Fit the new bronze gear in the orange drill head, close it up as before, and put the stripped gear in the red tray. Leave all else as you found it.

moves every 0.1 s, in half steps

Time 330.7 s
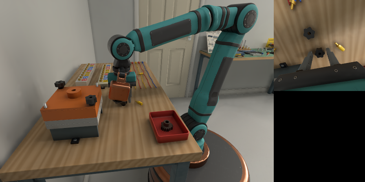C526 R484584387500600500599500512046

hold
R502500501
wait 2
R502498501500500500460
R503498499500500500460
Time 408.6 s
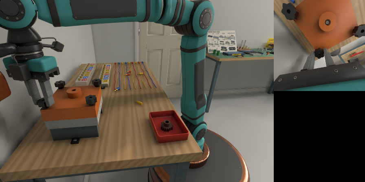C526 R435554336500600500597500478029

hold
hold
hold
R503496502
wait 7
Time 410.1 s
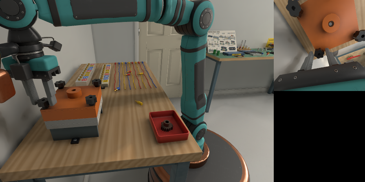C526 R435554336500600500600500498040

R501498503500356500500
R501498503500346500500
R502496501500342500500
R502496501500342500500
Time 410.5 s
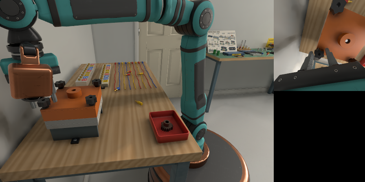C526 R435554336500600500571500570040

R502496501500342500500
R502498501500340500500
R502498501500344500500
R503498502502378501500
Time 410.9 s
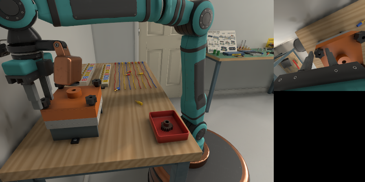C526 R435554336500600499496501600040

R503496502502424501500
hold
hold
hold
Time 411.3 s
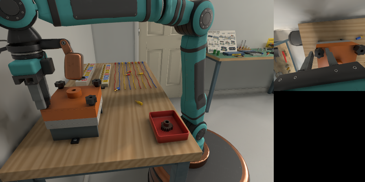C526 R435554336500600500474500596040

R502498501
R502498501500504500460
R502498501500538500500
R502498501500584500500
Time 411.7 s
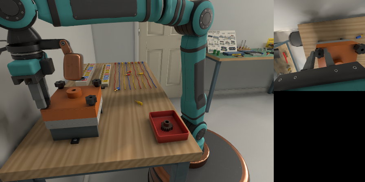C526 R435554336500600500481500598030

R502498501500624500500
R502498501500646500500
R502498501500654500500
R502498501500658500500
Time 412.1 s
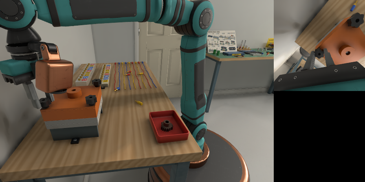C526 R435554336500600500552500585029

R502498501499660502500
R502498501499660502500
R502500501499660502500
R502500501499656502500
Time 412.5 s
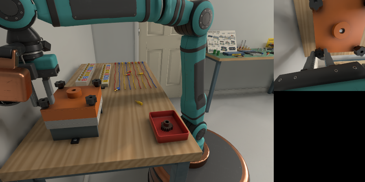C526 R435554336500600500598500518029

R502500501499622502500
R502500501499576502500
hold
hold
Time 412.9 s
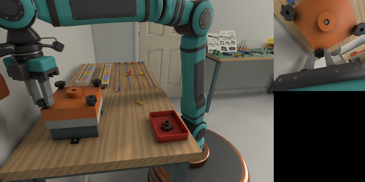C526 R435554336500600500597500476029

hold
hold
R502498501500500500500
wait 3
R502498501500492500511
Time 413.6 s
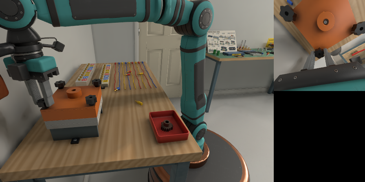C526 R435554336500600500597500474029

R502498501499462502500
R503498502499428502500
R503496502499398502500
R503496502500384500500
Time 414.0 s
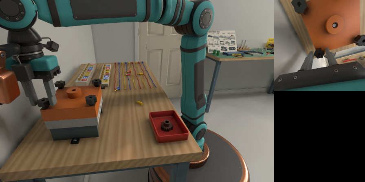C526 R435554336500600500600500510040

R502496501500378500500
R501498503500384500500
R502496504500414500500
R502496504500448500500
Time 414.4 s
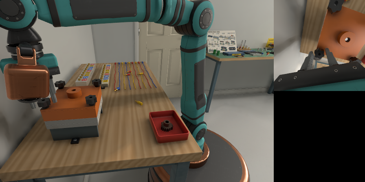C526 R435554336500600500579500561040

hold
R502498501
hold
hold
R503496502500500500460
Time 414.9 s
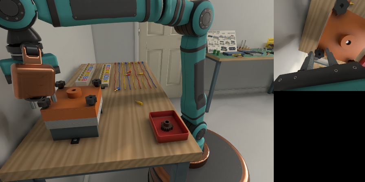C526 R435554336500600500575500566040

R503496502
hold
hold
R502496501500506500500
R503496502500532500500
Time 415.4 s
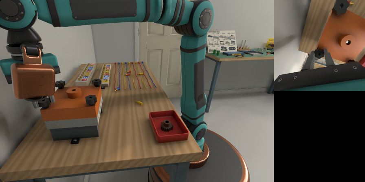C526 R435554336500600500575500566029

R503496502500564500500
R503496502500590500500
R503496502500602500500
R503496502500592500500
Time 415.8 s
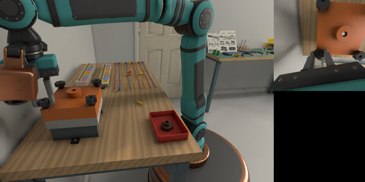C526 R435554336500600500592500540029

R503496502500578500500
R503496502500566500500
R503496502500558500500
R503496502500544500500
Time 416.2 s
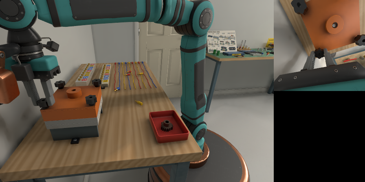C526 R435554336500600500600500501029

hold
hold
hold
R503496502
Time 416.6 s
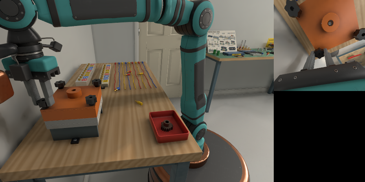C526 R435554336500600500599500487030

hold
R503496502500504500540
R503496502500504500540
R503496502500504500540
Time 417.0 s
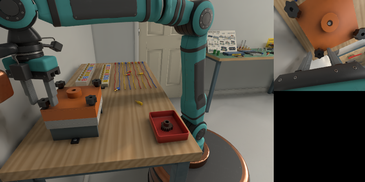C526 R435554336500600500599500486061

R502498501500502500540
R502498501500500500540
R502498501500500500500
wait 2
R502494501
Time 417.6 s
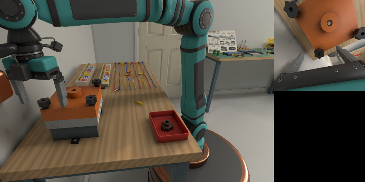C526 R435554336500600500599500485110

R503478502
R503458502
R506432506
R511414513
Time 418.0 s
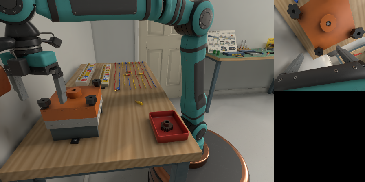C526 R435550336500600500599500485110

R522410529
R535416547
R548430561
R554444569
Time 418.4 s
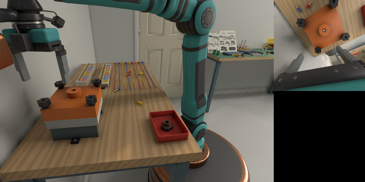C526 R439537341500600500599500485110

R551458563
R542470551
R527482532
R513490517
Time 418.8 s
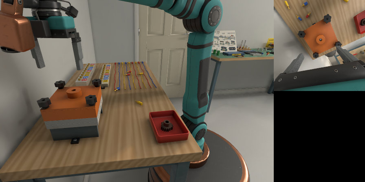C526 R445532350500600500599500485110

hold
hold
hold
hold
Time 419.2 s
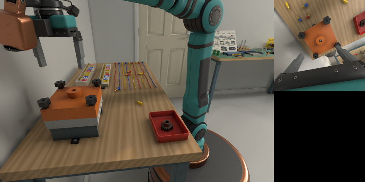C526 R446532350500600500599500485110

hold
hold
hold
hold
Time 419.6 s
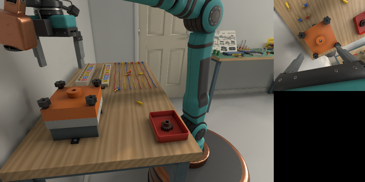C526 R446532350500600500599500485110

done
